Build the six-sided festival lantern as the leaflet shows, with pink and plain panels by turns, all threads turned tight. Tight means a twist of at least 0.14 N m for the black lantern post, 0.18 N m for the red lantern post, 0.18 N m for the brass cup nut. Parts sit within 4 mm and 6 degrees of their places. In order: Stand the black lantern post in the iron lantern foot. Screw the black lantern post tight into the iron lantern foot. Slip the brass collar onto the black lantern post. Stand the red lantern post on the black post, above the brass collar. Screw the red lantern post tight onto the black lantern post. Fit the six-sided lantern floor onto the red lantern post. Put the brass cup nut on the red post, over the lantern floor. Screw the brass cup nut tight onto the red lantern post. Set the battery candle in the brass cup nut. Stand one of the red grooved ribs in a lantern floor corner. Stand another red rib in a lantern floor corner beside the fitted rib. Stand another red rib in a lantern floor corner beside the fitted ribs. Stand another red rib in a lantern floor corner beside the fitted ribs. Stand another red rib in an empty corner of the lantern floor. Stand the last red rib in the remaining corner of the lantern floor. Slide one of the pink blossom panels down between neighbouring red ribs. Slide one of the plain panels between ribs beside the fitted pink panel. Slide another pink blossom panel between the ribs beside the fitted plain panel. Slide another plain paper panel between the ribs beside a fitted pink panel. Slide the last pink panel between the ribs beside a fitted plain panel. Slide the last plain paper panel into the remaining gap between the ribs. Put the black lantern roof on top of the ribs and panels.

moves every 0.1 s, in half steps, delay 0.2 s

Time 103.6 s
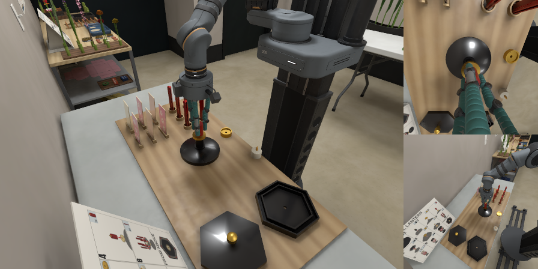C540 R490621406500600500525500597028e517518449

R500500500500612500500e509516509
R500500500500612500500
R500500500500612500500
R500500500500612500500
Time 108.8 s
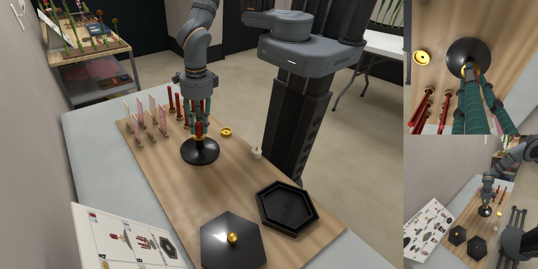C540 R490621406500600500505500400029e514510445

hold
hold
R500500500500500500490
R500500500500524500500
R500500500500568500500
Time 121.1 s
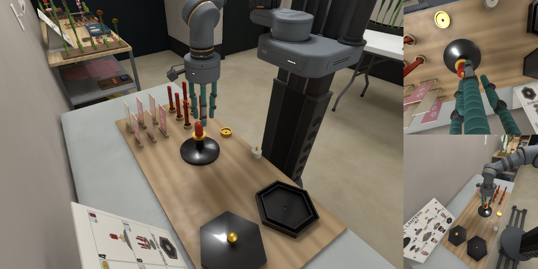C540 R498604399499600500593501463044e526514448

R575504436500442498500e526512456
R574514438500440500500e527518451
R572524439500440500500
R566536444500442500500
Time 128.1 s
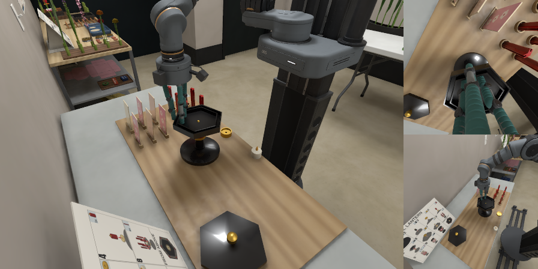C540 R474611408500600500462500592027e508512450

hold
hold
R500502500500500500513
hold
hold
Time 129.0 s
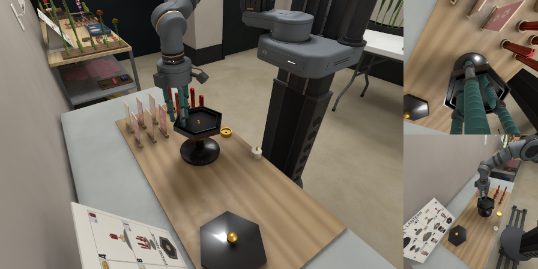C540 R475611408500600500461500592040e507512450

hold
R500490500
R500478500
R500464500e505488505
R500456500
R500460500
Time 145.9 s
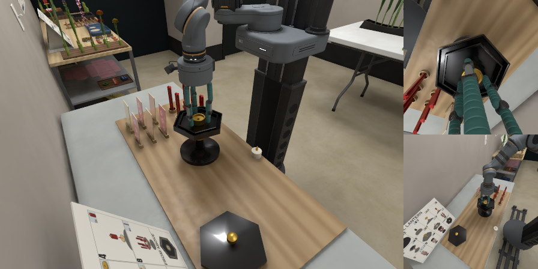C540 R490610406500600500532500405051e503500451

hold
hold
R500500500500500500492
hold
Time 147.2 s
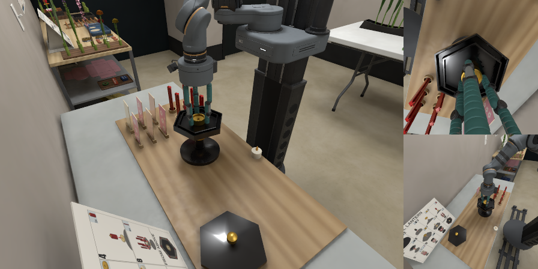C540 R490610406500600500500500400045e503500451

R500500500500610498500
R498500502500610498500e497510507
R500500502500610500500
R500500502500610500500
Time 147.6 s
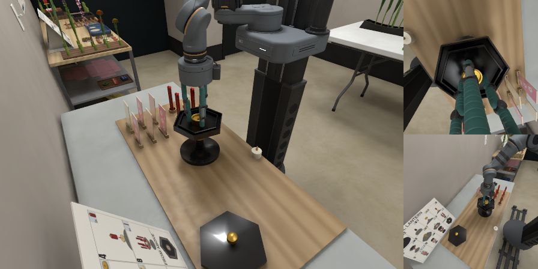C540 R490610406500600500427500431045e503501451

R500500500500610498500
R500500500500610498500
R500500502500610500500
R500500502500610500500
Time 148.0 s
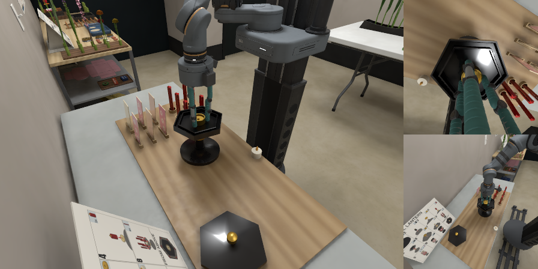C540 R490610406500600500400500506045e503502452

R500500500500610498500e499510508
R500500500500610498500
R500500502500610498500
R500500500500610500500
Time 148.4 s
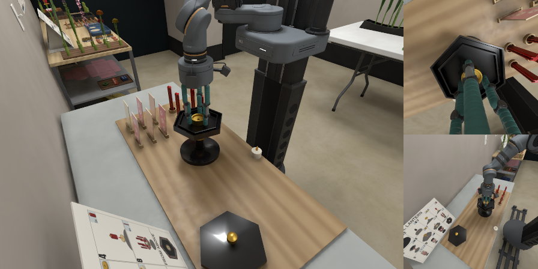C540 R490610406500600500436500577045e503504453

R500500500500610500500
R500500502500610498500
R500500502500610498500
R500500500500608500500
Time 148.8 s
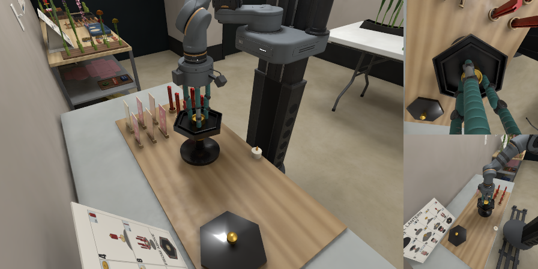C540 R490610406500600500513500599045e503504453

R500500500500608500500
R500500500500610500500
R500500500500610500500
R500500502500610500500
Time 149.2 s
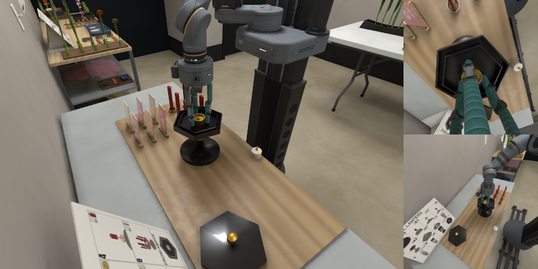C540 R490610406500600500574500567044e504505454

R500500502500610498500
R500500500500602498500
R500500500502564500500
R500500500502524500500
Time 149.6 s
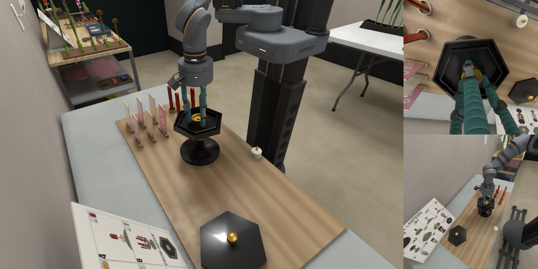C540 R490610406500600499599500484044e504506454

Re502518512
R500500502
hold
Re503508508
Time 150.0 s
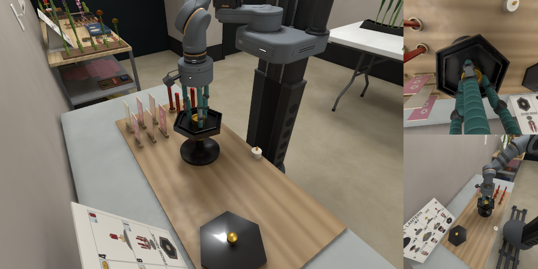C540 R490610406500600500596500473044e504507455

R500500502500500500506
hold
R500500500
hold
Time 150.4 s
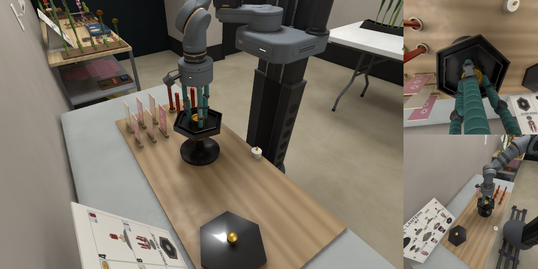C540 R490610406500600500596500473051e504508455

R500500498500492500500
R500500500500454500500
R500500500500414500500
R500500498500394500500
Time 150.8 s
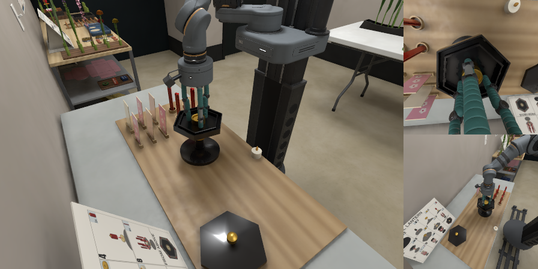C540 R490610406500600500599500487051e504507455

R500500500500390500500e498496498
R500500500500390500500
R500500502500390500500
R500500500498390500500
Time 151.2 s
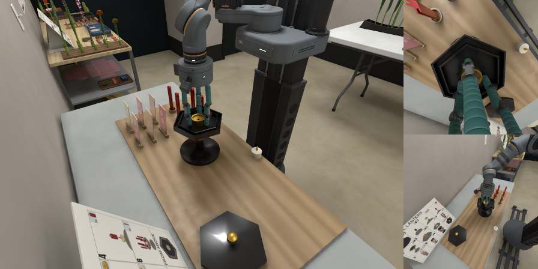C540 R490610406500600500578500562051e504506454

R500500498498390500500
R500500500500392500500
R500500500500392500500
R500500500500390500500
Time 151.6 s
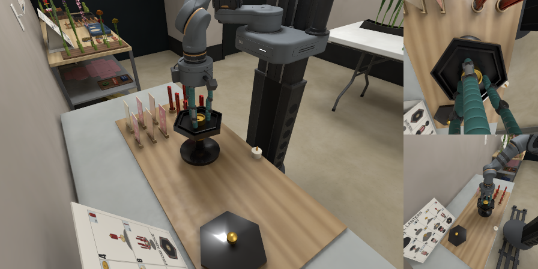C540 R490610406500600500509500600051e503504453

R500500500500390500500
R500500500500390502500e502500500
R498500500500392502500
R500500502500390500500
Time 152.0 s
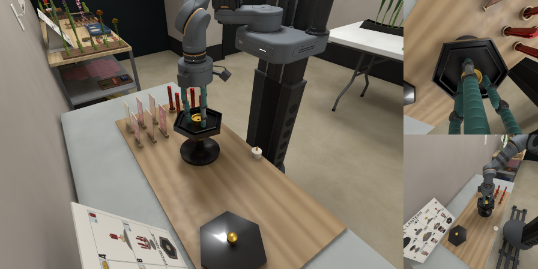C540 R490611406500600500433500574051e503503452

R500500500500390500500
R500500498500390500500
R500500500500390500500
R500500500500392500500e500498502
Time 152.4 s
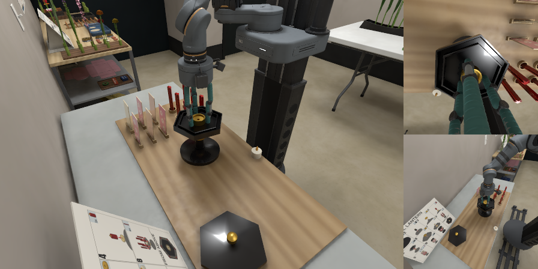C540 R490611406500600500400500502051e503502452

R500500500500392500500
R500500500500390500500
R500498500500390502500
R500500500500390502500
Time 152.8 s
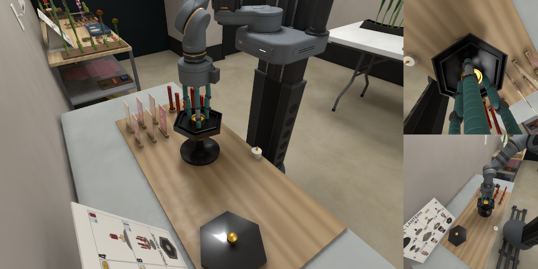C540 R490610406500600499430500429051e503501451

R500500500500390500500
R500500500500390500500
R500500500500400500500
R502500500500436502500e502506500
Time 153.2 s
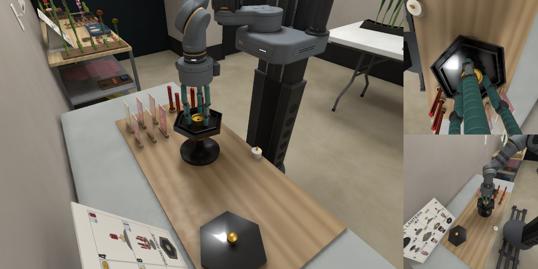C540 R490610406500600500504500400051e503500450

hold
R500500502500496500500
hold
hold
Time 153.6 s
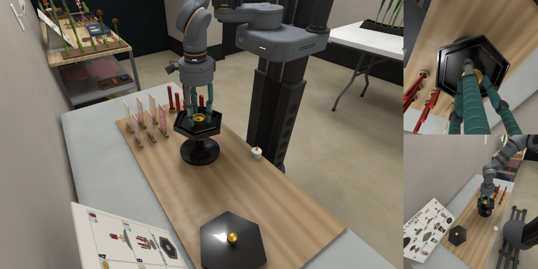C540 R490610406500600500532500405051e503500451

R500500500500502500492
hold
hold
hold
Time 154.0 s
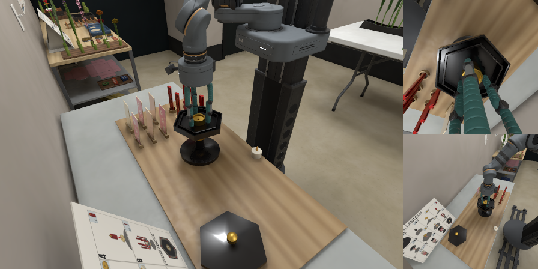C540 R490610406500600500532500405045e503501451

R500500500500508500500
R500500500500544500500
R500500500500586500500
R500500500500606500500
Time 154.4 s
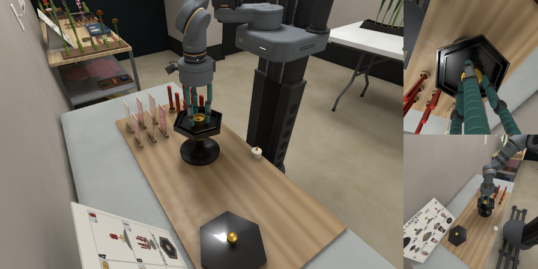C540 R490610406500600500519500402044e503501451

R500500500500610500500
R500500500500610500500
R500500500500610498500
R500500500500610498500e499508506
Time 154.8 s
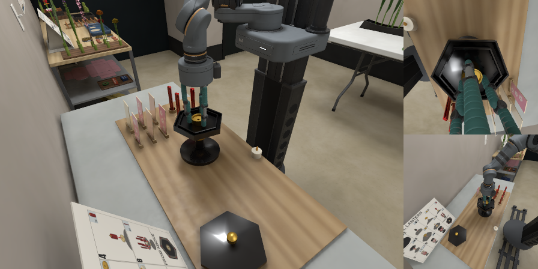C540 R490610406500600500442500418044e503501451

R500500500500610500500
R500500502500610500500
R498500500500610500500
R500500500500608498500
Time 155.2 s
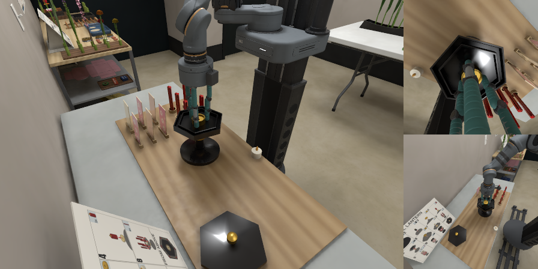C540 R490610406500600500401500486044e503502452

R500500500500608498500e499508506
R500500502500610500500
R500500502500610500500
R500500500500610500500
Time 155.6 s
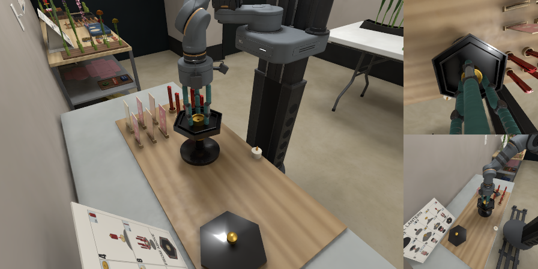C540 R490611406500600500422500562044e503503453

R500500500500610498500
R500500500500610498500
R500500502500610500500e501510508
R500500502502610500500
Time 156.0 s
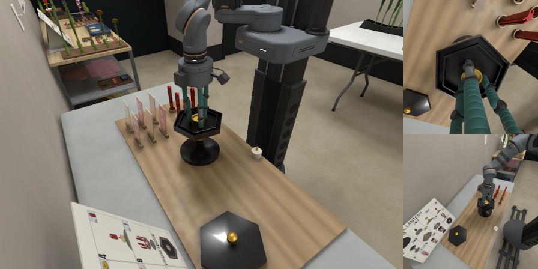C540 R490611406500600500492500600044e503504453

R500500502500610500500
R500500500500610500500
R500500500500608500500
R500500500500608500500
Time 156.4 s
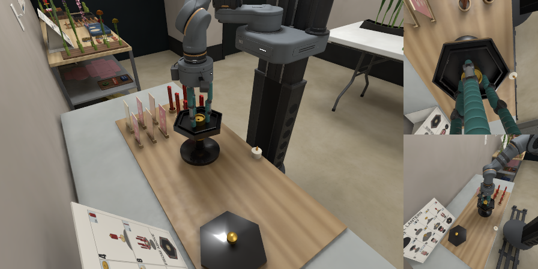C540 R490611406500600500567500574044e504505454

R500500502500610498500
R500500500500610498500
R500500500502602500500
R500500502502564500500
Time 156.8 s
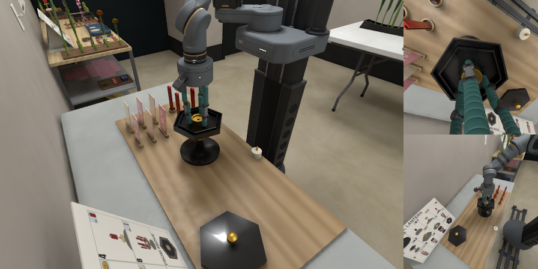C540 R490611406500600499600500502044e504506455

R500500502500524500500
hold
hold
R500500500500498500507
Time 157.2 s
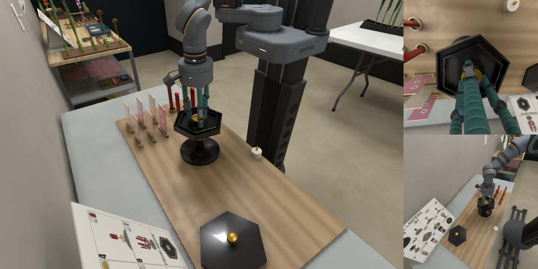C540 R490611406500600500596500473044e504507455

hold
hold
hold
R500500500500494500500
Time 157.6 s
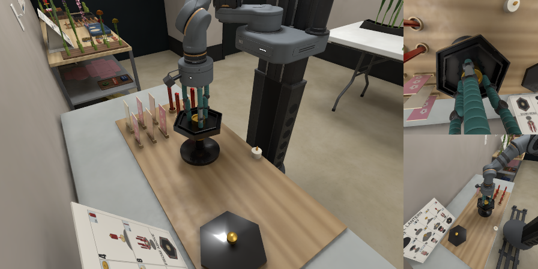C540 R490611406500600500596500474051e504507455

R500500500500456500500
R500500500500414500500
R500500500500392500500
R500500500500390500500
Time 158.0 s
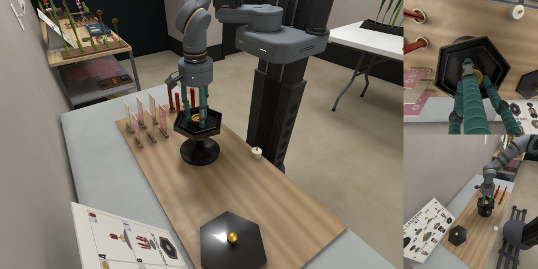C540 R490611406500600500600500496051e504506455

R500500500500390500500
R500500500500390500500
R500500500500390500500
R500500500500390500500
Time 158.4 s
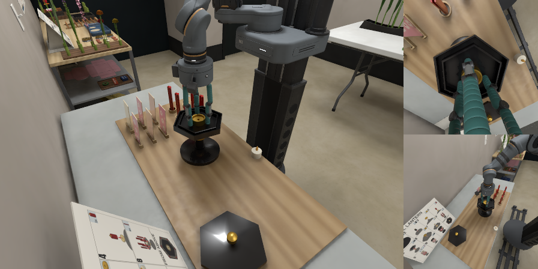C540 R490611406500600500564500577051e503504453

R500500498498390500500
R500500500498390500500
R498500500500390500500
R500500500500390502500
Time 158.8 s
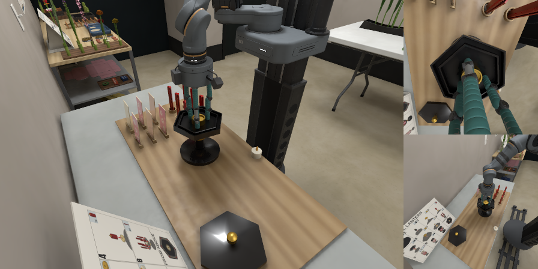C540 R490611406500600499487501599051e503502452

R500500500500390502500e503510508
R500500500500390500500
R500500502500390500500
R500500500500390500500
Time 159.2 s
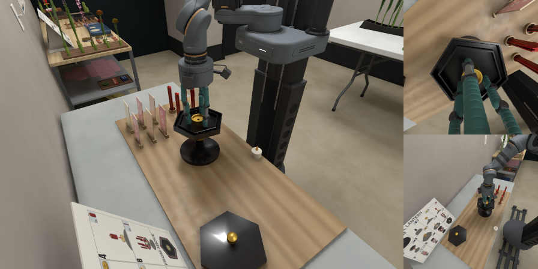C540 R490611406500600500419500558051e503503453

R500500498500390500500
R500500498500392500500
R500500502500392500500
R500500502500390502500
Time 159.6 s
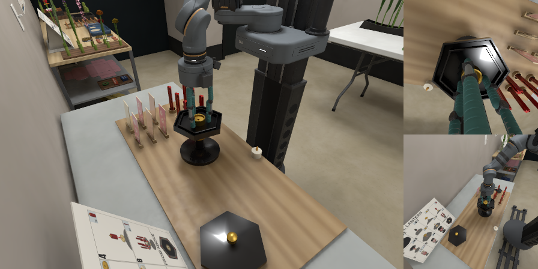C540 R490611406500600499402500481051e503502452

R500500500500390502500e502500500
R500500500500390500500
R500500500500390500500
R500500498500390500500
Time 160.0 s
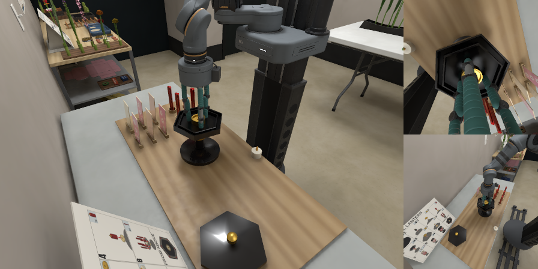C540 R490611406500600500438500421051e503501451

R500500500500390502500
R500500500500398500500
R500500500500436500500
R500500500500476500500
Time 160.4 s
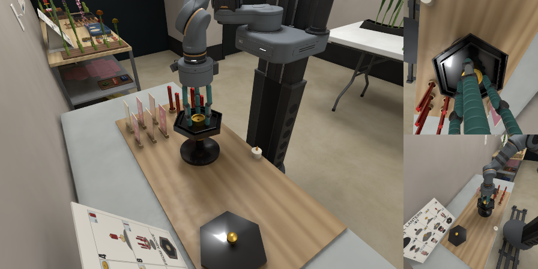C540 R490611406500600500515500401051e503500450

R500500500
hold
R500500500500502500491
hold
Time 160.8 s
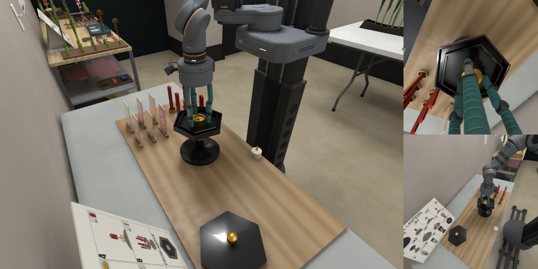C540 R490611406500600500534500406051e503500450

hold
hold
R500500500500506500500
R500500500500544500500e501508506
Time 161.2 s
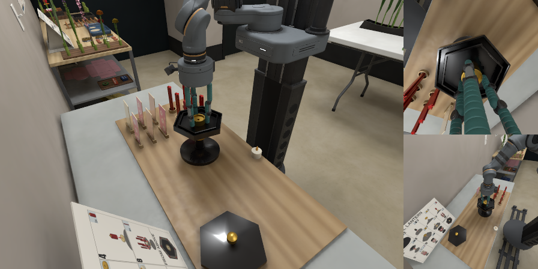C540 R490611406500600500533500406044e503500450

R500500500500586500500
R500500502500608500500
R500500500500610500500
R498500500502610500500
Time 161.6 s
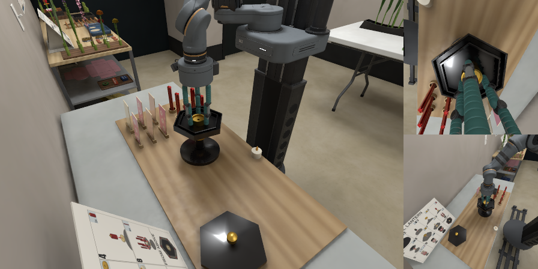C540 R490611406500600500492500400044e503501451

R498500500500610498500
R500500500500610498500
R500500500500610500500e501510504
R500500500500610500500
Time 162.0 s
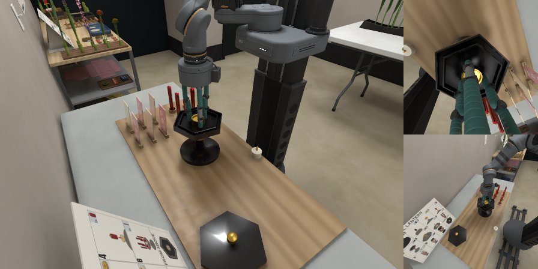C540 R490611406500600500422500438044e503501451

R500500502500610500500
R500500500500608500500
R500500500500610498500
R500500502500610498500
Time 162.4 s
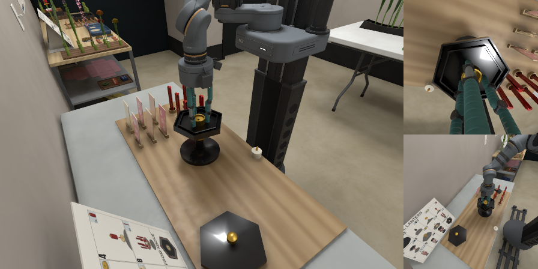C540 R490611406500600500403500524044e503503452

R500500502500610500500e501510506
R500500500500610500500
R500500502500610500500
R500500500500610500500
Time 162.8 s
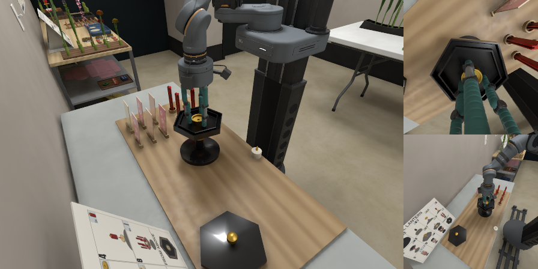C540 R490611406500600500452500588044e503504453

R500500500500608500500
R500500502500608500500
R500500502500610500500
R500500500500610498500
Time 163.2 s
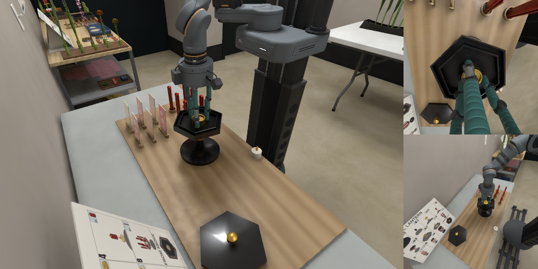C540 R490611406500600500530500595044e504505453

R500500500500610498500
R500500502500610500500
R500500502500610500500
R500500500500610500500
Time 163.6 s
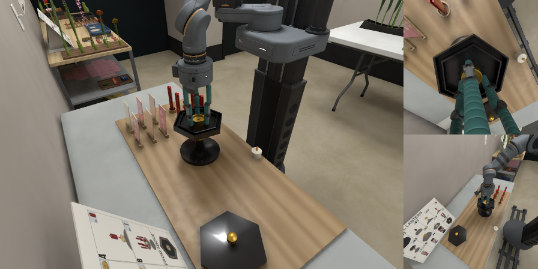C540 R490611406500600500590500543044e504505454

R500500500502602500500
R500500500502564500500
Re501514510
R500500502500502500500e503514510
